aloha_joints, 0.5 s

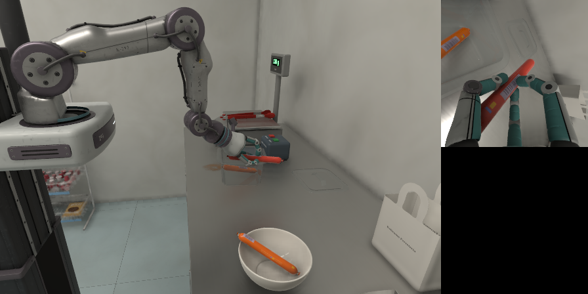R joints -14 69 112 -55 68, 548 125 137, 79 20 -58, 44 -84 31, 16, tips 0 -18 122, 9 5 119, -14 8 121. Torso joints 877. Camera 331 -597 471, 13 92 -37, 99 -14 0
[-0.249, 1.197, 1.955, -0.963, 1.185, 0.13, 0.000, -0.018, 0.122, 0.009, 0.005, 0.119, -0.014, 0.008, 0.121, 0.877]

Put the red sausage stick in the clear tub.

[-0.443, 0.886, 1.932, -0.318, 1.242, 0.00, 0.000, -0.009, 0.119, 0.005, 0.002, 0.117, -0.003, 0.001, 0.117, 0.877]
